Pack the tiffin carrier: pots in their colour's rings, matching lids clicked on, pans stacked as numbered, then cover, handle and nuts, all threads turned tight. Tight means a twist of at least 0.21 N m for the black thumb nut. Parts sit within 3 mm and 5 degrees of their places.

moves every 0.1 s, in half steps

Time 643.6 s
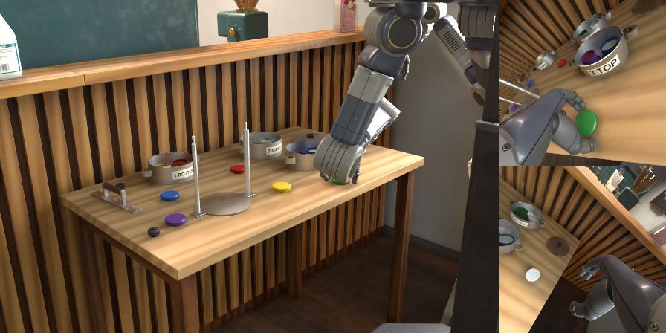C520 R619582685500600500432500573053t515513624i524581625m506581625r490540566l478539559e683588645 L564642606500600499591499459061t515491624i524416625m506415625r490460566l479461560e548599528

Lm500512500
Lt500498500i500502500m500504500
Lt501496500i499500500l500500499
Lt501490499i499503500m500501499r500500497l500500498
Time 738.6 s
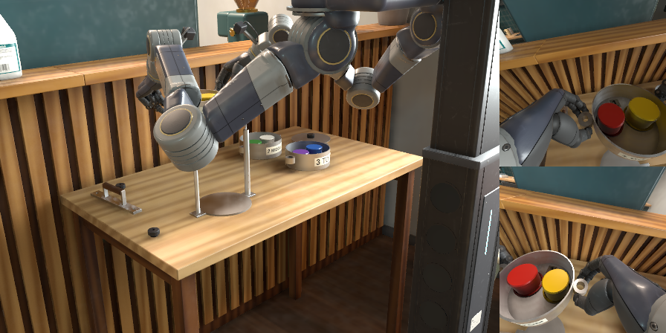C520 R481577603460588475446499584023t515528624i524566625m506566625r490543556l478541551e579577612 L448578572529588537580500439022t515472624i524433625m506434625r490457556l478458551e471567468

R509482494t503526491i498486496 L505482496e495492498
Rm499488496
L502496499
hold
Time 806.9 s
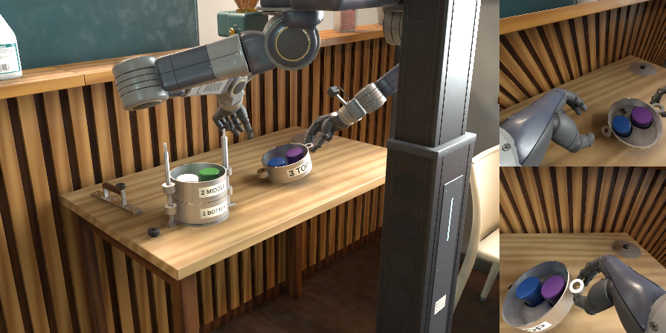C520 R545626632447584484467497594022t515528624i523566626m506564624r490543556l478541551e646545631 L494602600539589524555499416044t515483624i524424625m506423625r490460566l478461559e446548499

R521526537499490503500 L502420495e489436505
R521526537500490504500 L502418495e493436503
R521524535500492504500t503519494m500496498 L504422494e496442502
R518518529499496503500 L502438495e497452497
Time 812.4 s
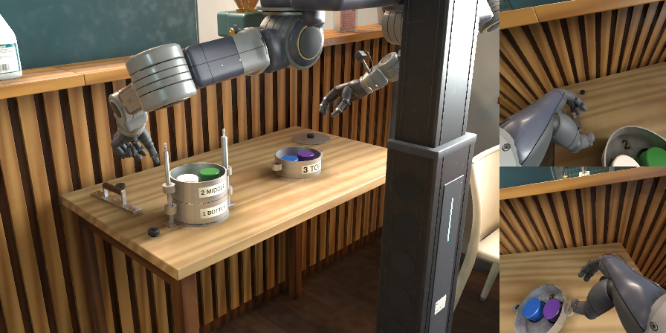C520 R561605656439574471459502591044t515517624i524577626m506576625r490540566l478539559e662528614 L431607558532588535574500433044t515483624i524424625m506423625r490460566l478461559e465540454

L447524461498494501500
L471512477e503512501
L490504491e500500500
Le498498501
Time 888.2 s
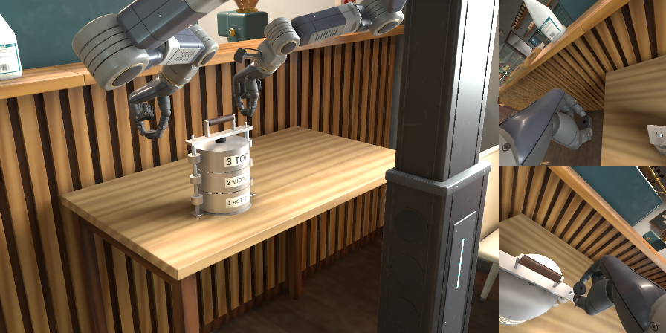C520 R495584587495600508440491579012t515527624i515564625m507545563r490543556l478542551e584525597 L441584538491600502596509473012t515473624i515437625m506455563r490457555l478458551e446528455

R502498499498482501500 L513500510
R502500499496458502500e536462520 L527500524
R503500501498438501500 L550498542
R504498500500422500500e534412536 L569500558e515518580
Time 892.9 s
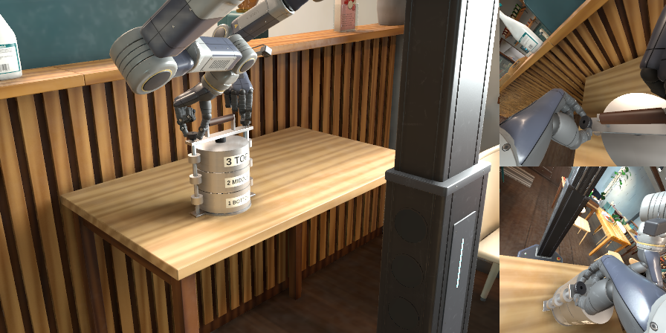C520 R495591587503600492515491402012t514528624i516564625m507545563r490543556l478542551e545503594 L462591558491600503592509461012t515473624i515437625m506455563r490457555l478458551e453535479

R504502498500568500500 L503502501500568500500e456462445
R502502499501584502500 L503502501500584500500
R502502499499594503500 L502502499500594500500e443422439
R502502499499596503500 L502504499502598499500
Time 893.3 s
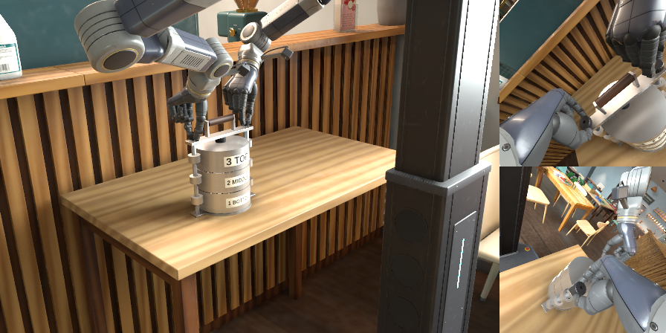C520 R495591587497600492454491412012t515528624i515564625m507545563r490543556l478542551e565500604 L463591558494600507550509414012t515474624i516437625m506455563r490457555l478458551e443523466

R502502499500596500500 L502504499500596500500e450386488
R502502499500594500500 L504506498499594498500
R502502499499592503500 L504506498499592498500
R502502499499590503500 L502504499501590497500
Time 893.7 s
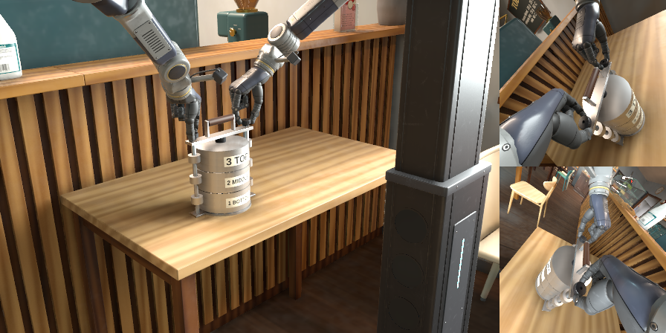C520 R495591587492600496408491462012t515527624i515564625m507545563r490543556l478542551e579493607 L463591558500600509484509402012t515473624i516437625m506455563r490457555l478458551e434495471

R501502497501592502500 L501502502502590499500e527396625
R499502498501594502500e437448493 L502500504502592499500e531454591
R498500501501594502500e449490491 L503500501499596498500t501481495i502516495e524508564
R498500501501596502500e483546496 L502502499499598498500e517542547
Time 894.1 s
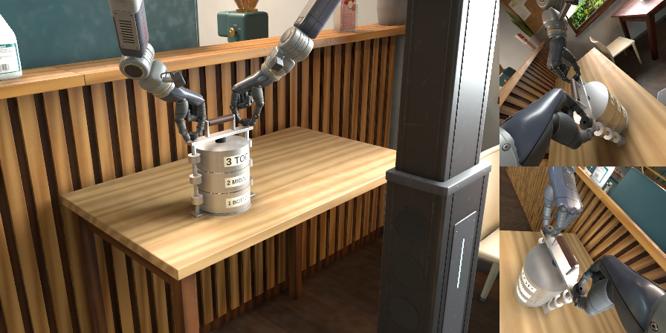C520 R495591587490599501403490521013t515526624i515563625m507545563r490543556l478542551e571484606 L463591558506599508430510429013t517475625i516438625m506455563r490457555l478458551e439482491

R502502499502598499500i502486495e509600496 L502502499499598498500e518570540
R504502500502598499500 L503502501498598501500e527580541
R504502500500596500500e465596473 L503502501498594501500e541584552
R503502501500592500500 L500502500500590500500e554576564
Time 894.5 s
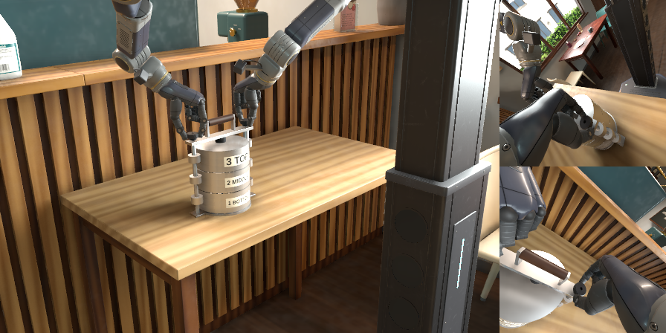C520 R495591587493600507441490580013t514527624i515563625m507545563r490543556l478542551e568504604 L463591558510600502401510493012t518474625i515438625m506455563r490457555l478458551e444497500

R504502498502578499500 L501504497500576500500t498481494
R504502498502560499500 L502502499498558501500
R504502498502536499500 L502502499498536501500t498482494i503518493
Re486504493
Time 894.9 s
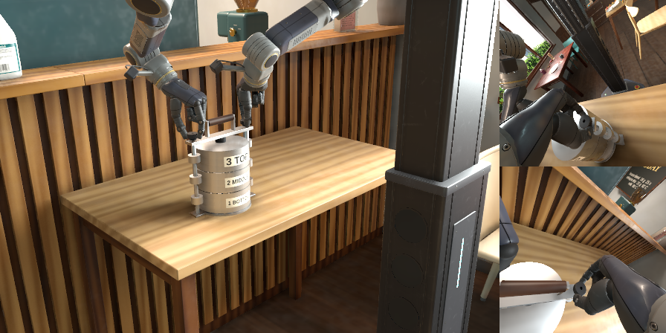C520 R495591587497599510482490598012t515528624i515564625m507545563r490543556l478542551e561515598 L463591558510599497408510537011t517473624i515436625m506455563r490457555l478458551e454504511

hold
R503502501
Rt502516495i502486496 Lt499485496i503516495
Rt501507499i501494499 Lt500494499i501507499
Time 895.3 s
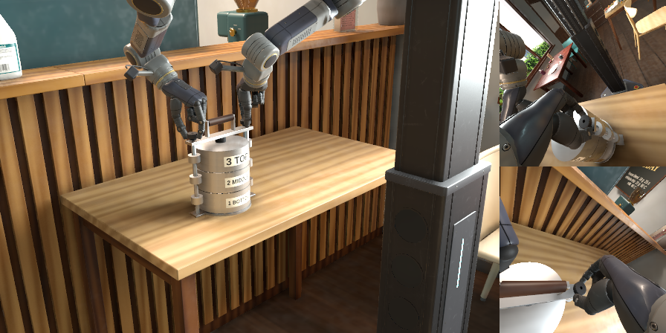C520 R495591587497599510483490598012t515528624i515564625m507545563r490543556l478542551e560514598 L463591558510599497408510537012t516473624i515436625m506455563r490457555l478458551e455504512

Rt500499500i500501500 Lt501500500i500499500
Rt500498500i500502500 Lt501502500i500498500
Rt500497500i500503500 Lt500503500i500497500
Rt500497500i500503500 Lt500503500i500497500
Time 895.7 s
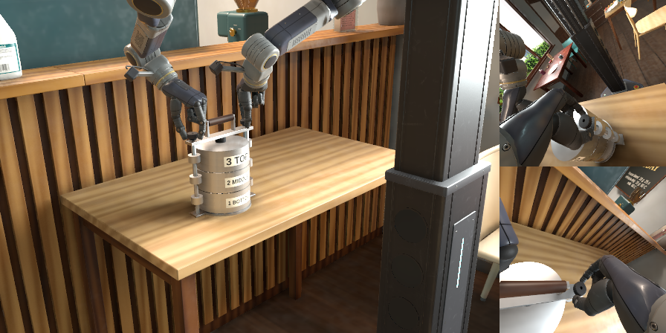C520 R495591587497599510483490598017t515524624i515567625m507545563r490543556l478542551e560514598 L463592558510599497408510537016t517476624i515433626m506455563r490457555l478458551e455505512

R502498499500500500500
Lt499501500i500497500m500501504r500501504l500501503
Rm500499502r500499502l500499501 Lm500502507
R501492497502484499500i500501500m500499506r500497503l500499502 L501492497499484498500m500502507r500502507l501502506
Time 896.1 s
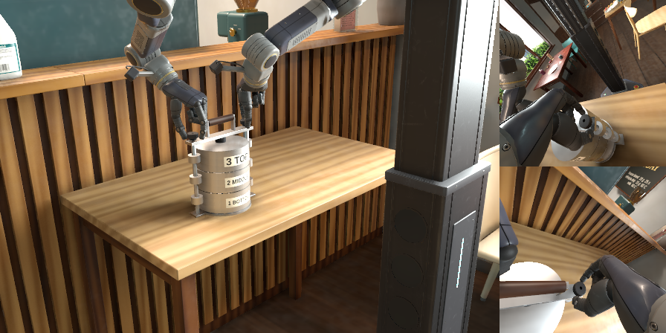C520 R495591587497599510481490598019t515523624i515569625m507544564r490542557l478542551e560514598 L463592558510599497407510536018t516477624i515430626m506457568r490458559l478459553e455505512

R501484497506462500500i500502500m500499508r500498506l501498505 L501484497498462496500m500500506r500501503l500501503
R501476497504440500500m500499507r500499504l501499503e536446531 L500474496498440496500t499500501m500500502r500500502l501502503
R502470499502422499500m500500505r500500503l501498505e554422538 L502468495499422498500m500500502r500500502l501501503
R504474498500412500500r500500502l500499504e566414536 L502474495500410500500t499500500m500500502
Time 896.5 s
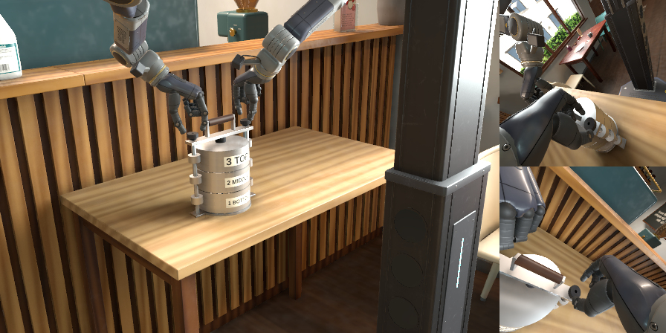C520 R495586587493599510437487576020t515523624i515571625m507543572r490540562l479539557e568503604 L463586558512599501402512487018t515477625i515429626m507458572r490459563l479461558e443498498

R503486497500406500500r500500502l500499504e564420526 L502484495502406499500r500500502
R504496498500404500500m500501502r500500502e554422517 L503492497502404499500r500500502l500500501
R504498500498404501500r500500502 L503496497500404500500m500499501
R503500501497404499500r500500502 L504498498500404500500
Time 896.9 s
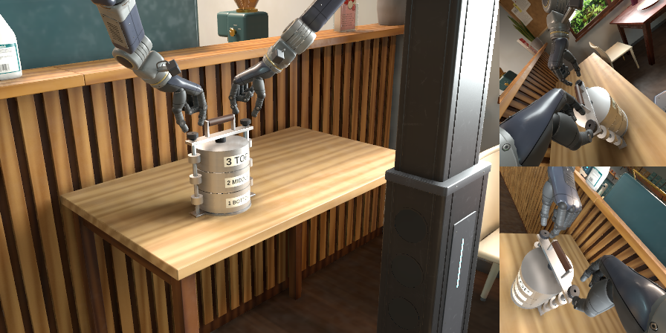C520 R495585587488599503402488515020t515523624i515571625m507544574r490540565l478539560e579487608 L463585558508599508435512425019t515477624i515429626m507457574r490459565l479461559e435491477

R503500501497402499500 L504500498501402502500r500501501
R502498504498402501500 L504500500503402501500
R500498504500404500500 L503498501503404501500
R498498501500404500500e457530496 L501498502503404501500e512488551
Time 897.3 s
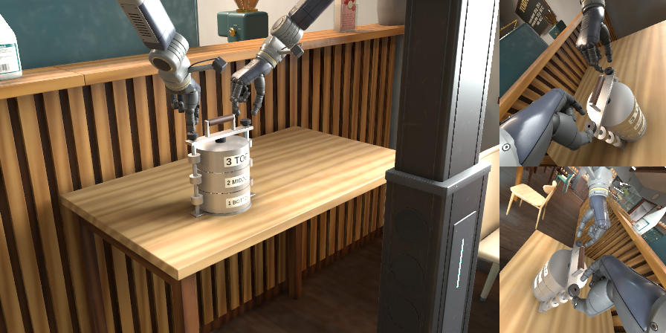C520 R495585587490599495417489445020t515523624i515571625m507544574r490540566l478539560e577483607 L463585558501599513503513401019t515477624i515429626m507457574r490460566l479461559e435481478

R497498499497404499500e447548491 L501498502501404502500e504548526
R499500498497404499500e436560485 L502500499498404501500e504602505
R500500496499404498500 L500502496498404501500
R500510496499406498500 L501512497498406501500e533596554
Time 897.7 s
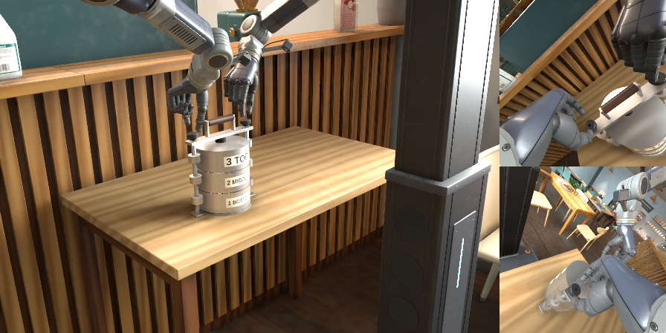C520 R495585588495599489467489406020t515523624i515571625m507544574r490540566l478539560e563493604 L463585558493599510562512422019t515477624i515429626m507457574r490460566l479461559e437497482

R498520494499410498500e391560445 L503524501498410501500e545586568
R500524494499426498500e407560441 L503528501498424501500e546572559
R502520495499444498500 L503522501499442503500e540552544
R502510495500466500500 L504512500499466503500
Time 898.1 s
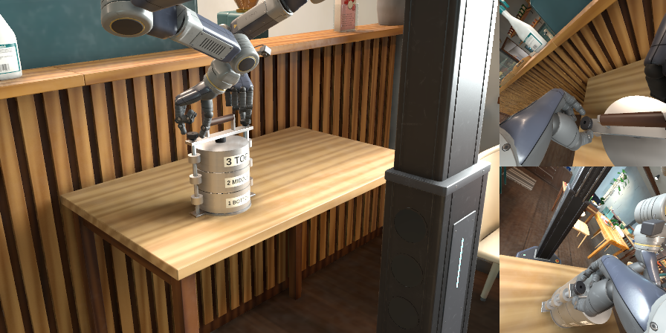C520 R495590587502599488522488403020t515523624i515571625m507544574r490540566l478539560e544504593 L463590558489599504594512468019t515477624i515429626m507457574r490460566l479461559e445512494

hold
hold
hold
Rt500503500i500498500 Lt500498500i500504500
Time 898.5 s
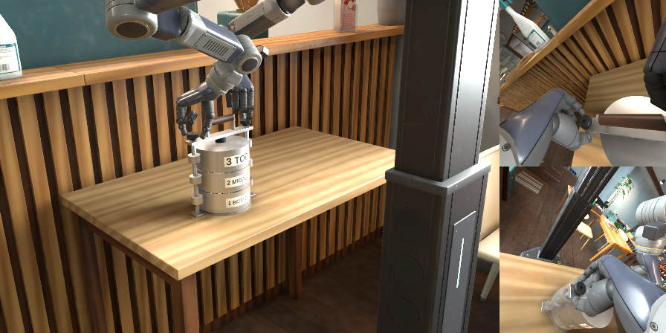C520 R495590587503599488527488405020t515523624i515571625m507544574r490540566l478539560e542505591 L463590558488599503596512473019t515477624i515429626m507457574r490460566l479461559e447513495

Rt500505500i500491500 L500500500t500495500i500506500
Rt500505500i500496500 Li500506500
Rt500505500i500501500 Lt500496500i500506500
Rt500504500i500502500 Lt500501500i500503499
Rt501504499i501492499m500500499 Lt500494499i501508498r500500499
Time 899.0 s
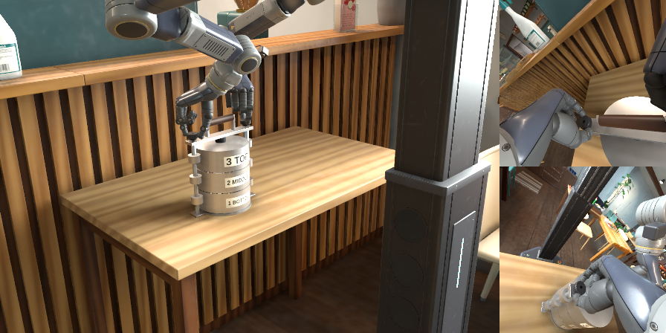C520 R495590587503599488527488405014t515528625i515569625m507544575r490540566l478539560e542505591 L463591558488599503596512473013t515474624i515434626m507457574r490460566l479461559e447513495

Rt501511497i502484497m500500497r500500497l501501498 Lt501487496i502515495m500500497r500500497l500499498
Rt502517494i503479494 Lt502481494i503520493l501500497
Rt501518494m500500497r500500497l501500497 Lm500500497r500500497l501499497
Rt501519494i503480494m500500497r500500497l501500498 Lm500500497r500500497l501499497
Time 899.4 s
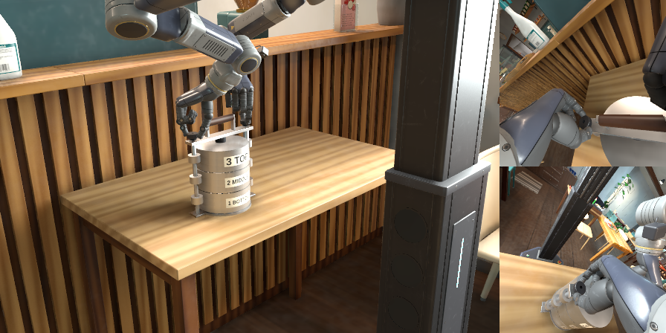C520 R495591587503599488527488405011t516529624i516566626m507544571r490540563l479539557e542505591 L463591558488599503596512473010t515472624i515435625m507456571r490460563l479461556e447513495

Rm500500497l500500498 Lt501483495m500500497r500500497
R504498498500516500500m500500497r500500497l500500498 L503498497500516500500m500500497r500500497l500500498
R504498498500536500500 L501498497500538500500m500500497r500500497l500500498
R506498498500560500500m500500497r500501497l500501498 L501498497502560499500e465454462
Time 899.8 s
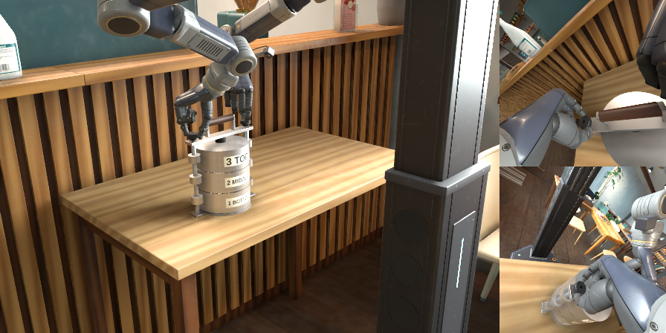C520 R495591587501599488509488401011t514529624i516566626m507544568r490540560l479540555e546504595 L463591558489599505588512455011t515472624i515435625m507456567r491460559l479460553e444511493

R506498498501578502500 L501498497502578499500m500500497r500499498l500499498
R504500498501590502500t504518494m500500497r500501498l500501498 L501498497500590500500
R504500498500594500500 L501498497500594500500e467448429
R503498497500596500500m500501497r499501498l500501498 L499498498502596499500m500499498r499499499l500499499
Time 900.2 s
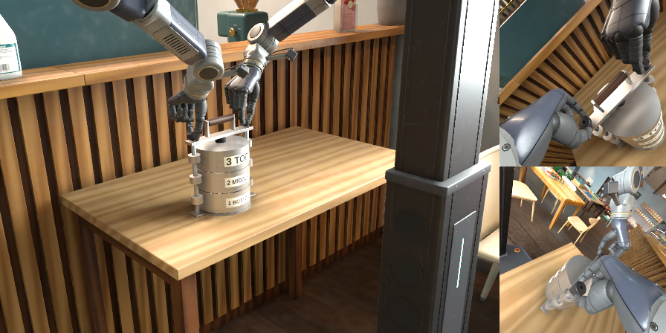C520 R495591587495599490452488413011t514529624i516566626m507544565r490541557l478541553e569499605 L463591558494599510548511413011t515472624i515436625m507456564r491459558l479459552e436499480

R503498497501596502500 L499498498502596499500
R503500497501596502500 L500498500502596499500
R501500497501598502500 L500498500502596499500r500499499
R500498496501598502500t505519495r500501500 L497498499500596500500e502490516
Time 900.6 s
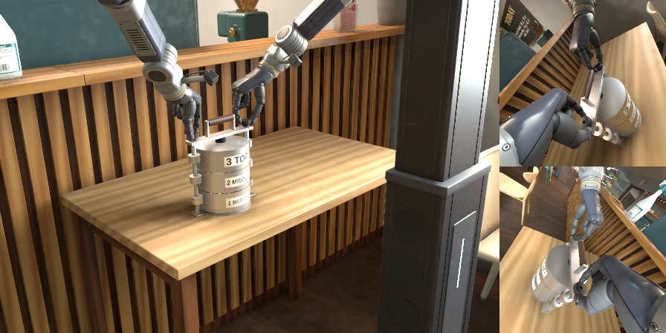C520 R495590587488599497403488477012t514529624i516565626m507545562r490542556l478542551e582491608 L463591557503599512469512406011t516472624i515436625m507455563r490458556l478458551e434489475

R498498496501596502500e452460498 L498500501499596498500
R497498497501596502500e455502495 L498500501499596498500
R497500499503596501500e485560495 L499500503501596497500
R499500498502596499500i501484494 L499498503500596500500e529550572
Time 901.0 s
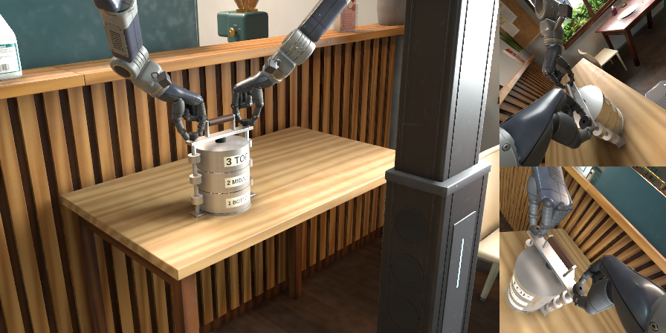C520 R495590587488599505413487548012t515527625i516564626m507545562r490543556l478542551e576492607 L463591557511599506414512451011t516472624i515436625m507455563r490458556l478458551e437493484

R501500497501596497500e461590479 L500500504500596500500
R499500498502594499500 L499502503499594498500
R499500498502590499500e442578463 L501500502499588498500
R499500498502574499500 L503500503500574500500
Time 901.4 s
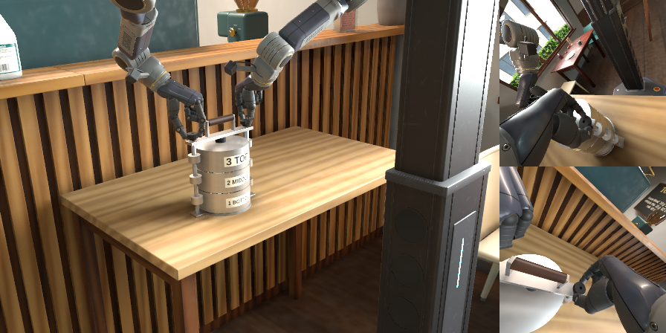C520 R495591587494599510457488589012t516528625i515565625m507545562r490543556l478542551e566511601 L462591557513599499401513510011t516471624i515435625m507455563r490458556l478458551e448502504

R499500498502556499500 L503498503500558500500
R501500497502534499500 L503498503500534500500
Lt499483495i503520494r500499499
R500500500502502499500
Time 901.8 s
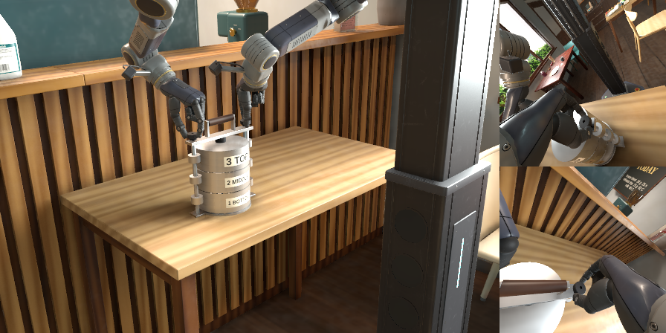C520 R495591586498599512483488598012t516529625i515565625m507545562r490543556l478542551e561517597 L462591557512599495408513537011t516471624i515435626m507455563r490457556l478458551e456505513

hold
R502498499t502516495i502484495 Lt499486496i503518494
Rt501507498i501493498 Lt500494499i501508498
Rt500499500i500501500 Lt500501500i500499500
Rt500498500i500502500 Lt500502500i500498500
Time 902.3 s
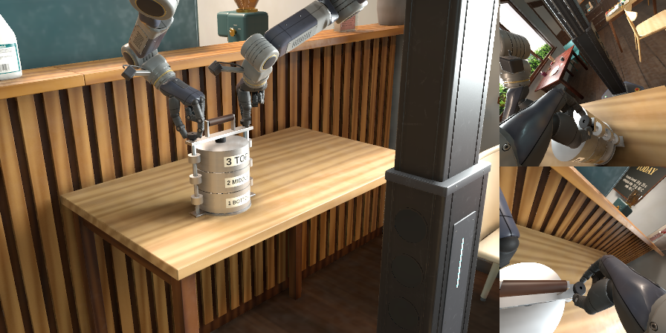C520 R495591587498599512483488598014t516527625i515567626m507545562r490543556l478542551e560517597 L462591558512599495408513537013t516472624i515433626m507455563r490457556l478458551e457505513

Rt500497500i500503500 Lt500503500i500497500
Rt500497500i500504500 Lt500504500i500497500
Rt500496500m500499504r500499502l501498502 Lt500502500
Rt500498500m500498507r500498506l501498503 Lt500502500i500498500m500501504r500501502l500501501
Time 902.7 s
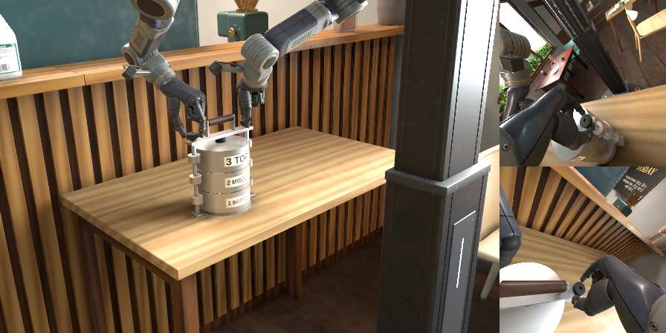C520 R495591587498599512483487598019t516524625i515570626m507545563r490542557l478541552e561517597 L462591558512599495408513537018t515475624i515430626m507455563r490457556l478458551e457506513

Rm500499508r500500505l500498505 Lm500501506r500502506l500502505
Rm499500506r500499503l500499504 Lm499500506r500501504l500501504
R501498497500498500500m499500505r500500502 Lt500501500m499500506r500502504l500501503
R502492499500484500500t499500500m500500502r500500502l501500502e507480512 L502492495500484500500m500500505r500501505l501502503
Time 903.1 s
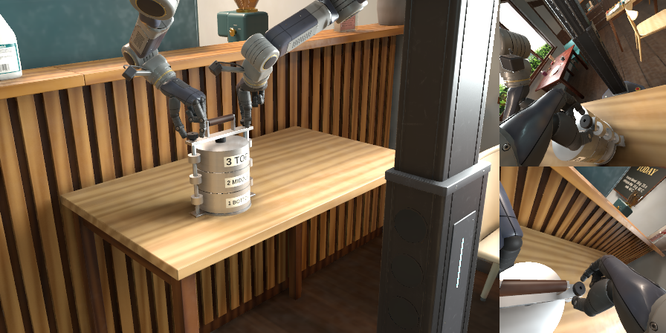C520 R495590587498599512481488597020t516523625i515571626m506543573r490541562l478539557e561517597 L463591558512599495407513535019t515476624i515428626m506456571r490460561l478460555e457506513

R502486499500464500500m500500502r500500502e521462524 L502484495500462500500i500501499m500501504
R502476499500440500500r500500502l501500502e542444535 L500476496501440502500m500500502l501501502e432470424
R502470499500422500500r500500502l500500502e562426540 L502470495501422502500i500501500m500500501r500500502l500500501e425466401
R504478498500410500500r500500502e568418535 L502476495502410499500l500499501e435466393
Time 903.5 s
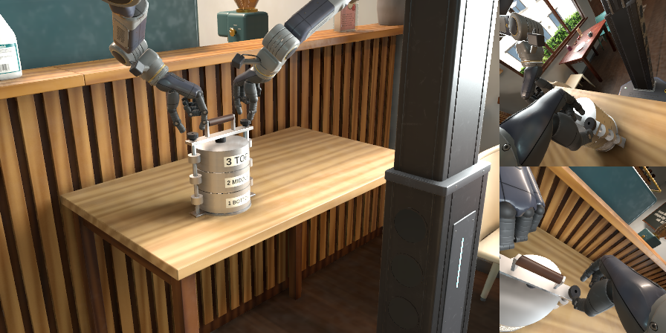C520 R495585587492599510437487577020t515523625i515571626m506543574r490541565l479539559e569505604 L462586558512599501402512487018t515477624i515429625m506457574r490460566l479462558e443498497

R506492498500406500500r500499501e564420526 L503490497502406499500
R504498498500404500500r500499501e550420516 L503498497500404500500l500499501
R503498501498402501500 L503498497500404500500
R502498504497402499500 L504498498502404499500
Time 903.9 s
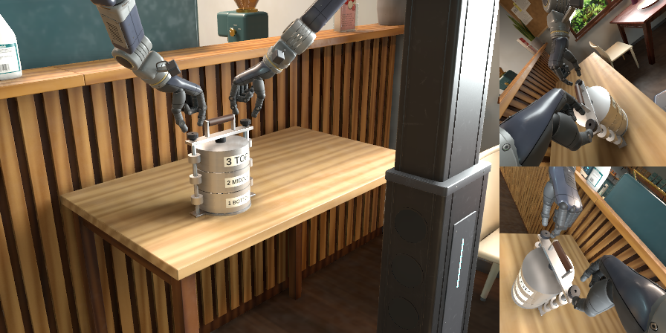C520 R495585587488599502402488515020t515523625i515571626m506543574r490540566l478539560e580488608 L463585558508599508435512425018t515477624i515429626m506457574r490460566l478461559e435491477

R502500504500404500500 L504500500502404499500
R501498502500404500500 L504500500500402500500
R501498502497404499500 L504498500501402502500
R498498501498404501500e457530496 L503498501503404501500e514482555
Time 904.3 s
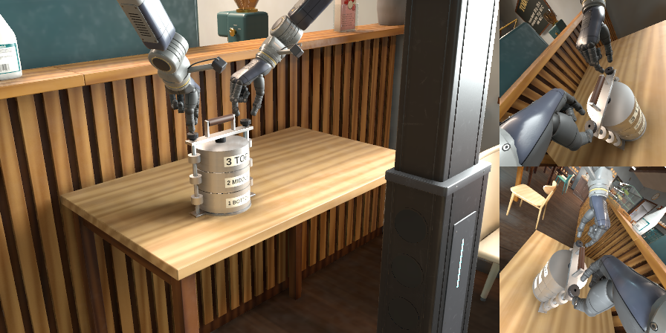C520 R495585587490599494417488445020t515523625i515571626m506543574r490540566l478539560e576482607 L463585558501599512503512401018t515477624i515429626m506457574r490460566l478461559e435481479

R499498498498404501500e457558494 L501498502501404502500e505544528
R502500499499404498500 L501500502499404503500e503606503
R501500497499404498500e414556475 L503502497496404502500
R498508494499406498500 L500512496498406501500
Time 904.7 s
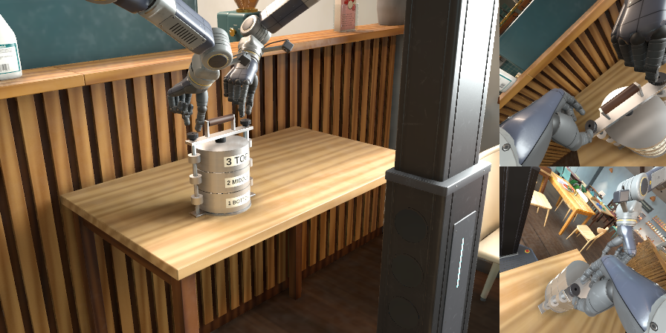C520 R495586587496599489475488404020t515523625i515571626m506543574r490540566l478539560e563493604 L463585558492599509569512428018t515477624i515429626m506457574r490460566l478461559e437496483

R500522496499412498500 L502524499498410501500
R500524496499426498500 L504528500498424501500
R500520494499442498500 L505524502499442503500
R501510493501466497500 L504514500501468502500
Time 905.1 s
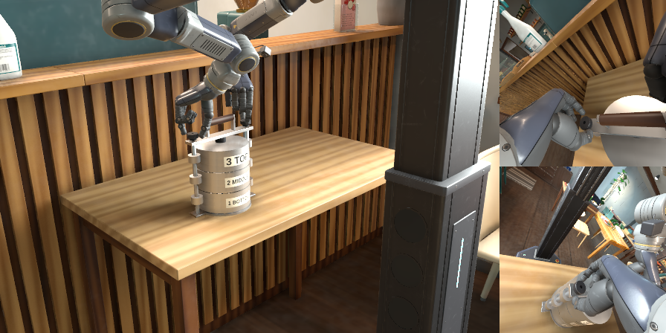C520 R495591587503599488525488404020t515523625i515571626m506543574r490540566l478539560e543503593 L463591558489599503595512471018t515477624i515429626m506457574r490460566l478461559e446513494

R502502495502488499500 L504504498500488500500
R503498497
R502498495500500500500
hold
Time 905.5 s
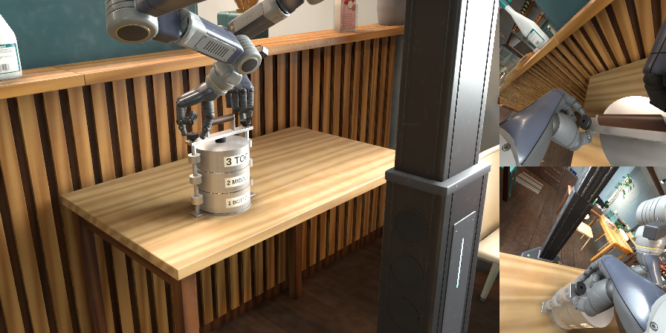C520 R495591587504599489528488405020t515523625i515571626m506543574r490540566l478539560e541504591 L463591558489599503596511473018t515477624i515429626m506457574r490460566l478461559e447515495

Rt500503500i500496500 Lt500499501i500504500
Rt500506500i500494500 Lt500492501i500506500
Ri500494500 Lt500496500i500506499
Rt500505500i500499500 L501498497t500494500i500506500
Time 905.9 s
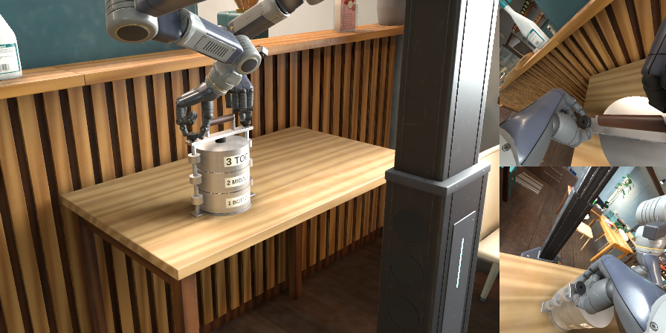C520 R495591587504599489528488405014t515527625i515568626m506543574r490540566l478539560e541504591 L463591558489599503596512473013t515473625i515433626m507457574r490460566l478461559e447515495

R504498498t500502499i500496499 Lt500495498i501507498
Rt501509497i502489497m500500499r500500498l500500499 Lt501487496i502513496m500500498r500500498l501500498
Rt502515496i503482495m500500497r500500497l501500497 Lt501481494i503519494m500500497r500500497
Rt502518495i503479494 Lt501481494i503519494m500500497r500500497l501500497
Rm500500497r500500497l501501497 Lm500500497r500500497
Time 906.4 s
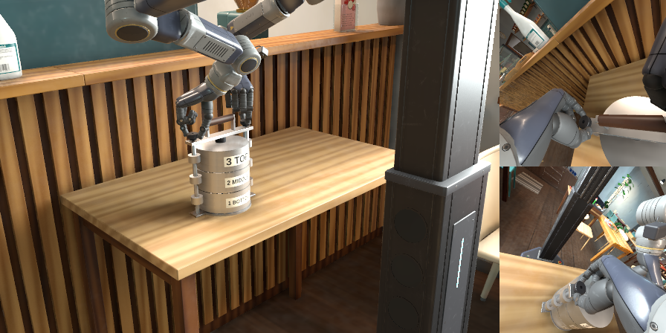C520 R495591587504599489527488405011t515529624i515566626m506543571r490540563l479539557e541504591 L463591558489599503596511473010t515472624i515435625m507457571r490460563l479461557e447515494

Rt501515496i502483495m500500497r500500497l501501497 Lm500500497r500500497l500500498
R504498498500502500500m500500497 L501498497501502502500m500500497r500500497l500500498
R504498498500516500500m500500497r500500497l500500498 L501498497501516502500m500500497r500500497l500500498e491486493
R504498498500536500500t502517495i503481494m500500497l500500498 L501498497500536500500
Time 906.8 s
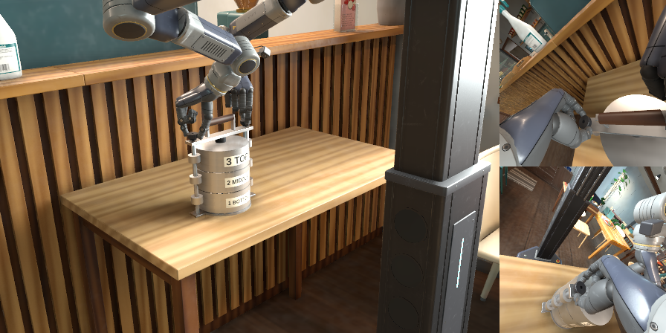C520 R495591587503599488519488403011t514529624i515566626m506544567r490540560l479540554e543504592 L463591558489599504593512465010t516472624i515435625m507457567r491460560l479460554e446514494

R504498500501560502500m500500497r500501497l500500498 L500498500500560500500m500500497r500499497l500499498e466456464
R504498498501578502500m500500497l500501498 L500498500500580500500
R504498498501590502500 L499498498500590500500e460430445
R504500498501596502500m500501498r500501499l500501499 L499498498502594499500i503517494m500499498r499499499l500499498e467440434
